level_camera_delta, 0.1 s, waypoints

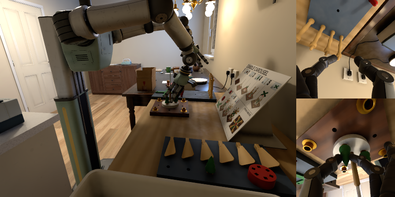R 158 282 867, -26 95 19, -67 -4 -74, 11, tips 0 -15 145, 23 82 143, 0 14 146, -23 91 139. L 358 130 1133, 39 92 9, -23 0 97, 34, tips 0 27 145, 23 -103 129, 0 -25 147, -23 -103 129. Base. Camera 371, -2 32 95, 100 5 0

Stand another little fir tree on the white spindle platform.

R499501498501501500489t500506498i500500500m500490496r500500500 L500500500500500500501t500501500i500500500m500500500r500500500 B500499500
